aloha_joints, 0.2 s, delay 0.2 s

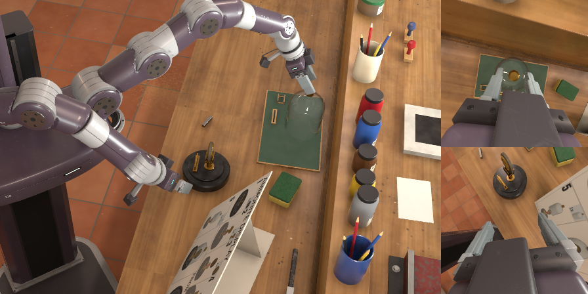R joints -55 30 34 74 57 36 -105, 260 294 173, -24 52 -82, 91 42 0, 94. L joints 87 64 -15 73 -149 -36 122, 163 809 197, 32 39 -86, 77 -64 1, 47. Torso joints 799. Base. Camera 1219 -241 1604, -53 38 -76, 52 85 6
[1.515, 1.119, -0.260, 1.282, -2.604, -0.633, 2.128, 0.50, -0.963, 0.531, 0.591, 1.293, 0.987, 0.634, -1.834, 1.00, 0.799, 0.000, 0.000, 0.000]

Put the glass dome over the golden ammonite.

[1.517, 1.151, -0.237, 1.280, -2.561, -0.588, 2.076, 0.50, -0.963, 0.530, 0.592, 1.294, 0.987, 0.634, -1.835, 1.00, 0.799, 0.000, 0.000, 0.000]
